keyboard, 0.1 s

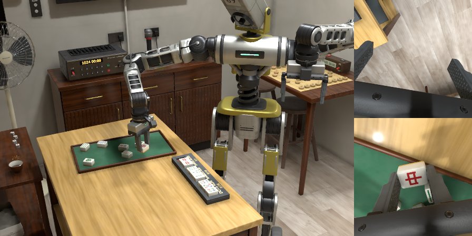R -157 830 1543, 3 100 5, -60 6 -80, 38. L 393 526 1278, 0 100 0, 98 0 -22, 110. Base. Camera 903, -1 42 91, 100 2 0

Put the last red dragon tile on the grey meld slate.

R> d22 s4 e4 x9
